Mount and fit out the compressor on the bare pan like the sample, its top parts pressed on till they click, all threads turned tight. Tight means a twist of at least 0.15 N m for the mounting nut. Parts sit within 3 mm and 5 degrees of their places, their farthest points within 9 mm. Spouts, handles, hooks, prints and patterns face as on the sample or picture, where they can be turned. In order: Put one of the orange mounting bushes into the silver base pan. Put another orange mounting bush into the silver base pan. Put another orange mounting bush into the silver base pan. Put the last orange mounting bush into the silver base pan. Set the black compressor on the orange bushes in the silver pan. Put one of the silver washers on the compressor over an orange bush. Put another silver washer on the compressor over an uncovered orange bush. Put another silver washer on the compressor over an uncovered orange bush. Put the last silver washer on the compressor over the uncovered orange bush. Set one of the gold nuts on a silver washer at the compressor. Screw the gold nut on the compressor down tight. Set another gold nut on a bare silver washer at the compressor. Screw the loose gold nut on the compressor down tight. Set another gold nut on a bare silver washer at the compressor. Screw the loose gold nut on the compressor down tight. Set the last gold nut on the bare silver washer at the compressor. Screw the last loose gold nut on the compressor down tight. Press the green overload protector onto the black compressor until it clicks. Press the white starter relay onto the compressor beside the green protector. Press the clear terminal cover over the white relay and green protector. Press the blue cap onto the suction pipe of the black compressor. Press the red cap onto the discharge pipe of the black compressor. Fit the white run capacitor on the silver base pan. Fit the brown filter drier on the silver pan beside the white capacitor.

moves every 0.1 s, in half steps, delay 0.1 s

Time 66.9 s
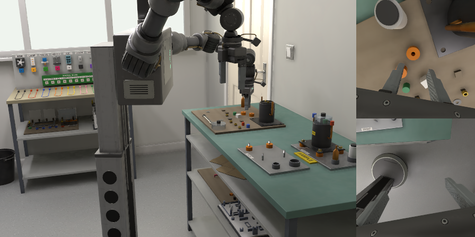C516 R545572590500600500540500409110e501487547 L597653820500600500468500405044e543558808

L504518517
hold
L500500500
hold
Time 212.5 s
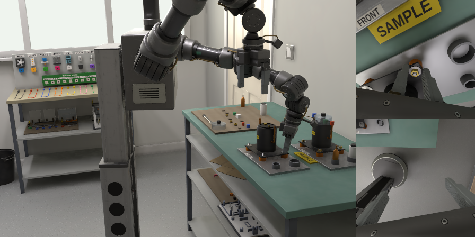C516 R559572571500600500547500412110e519486525 L611658656483598504478500402026e572566681

L500498504500420500474
L499498502500450500500
L500498500500478500500
hold
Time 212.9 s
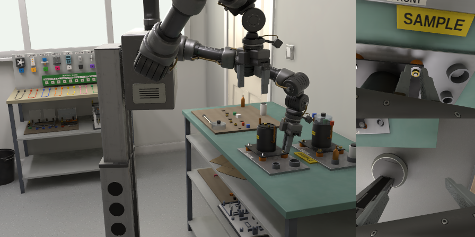C516 R559572571500600500547500412110e519486525 L611658657482598497517500401013e573567687

hold
hold
hold
hold
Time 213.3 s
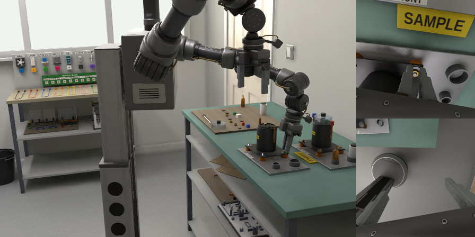C516 R559572571500600500547500412110e519486525 L611658657483598497517500401012e574567687

hold
L498502499500522500500
L498502499500544500500
L498502499500554500500
L498502499500552500500
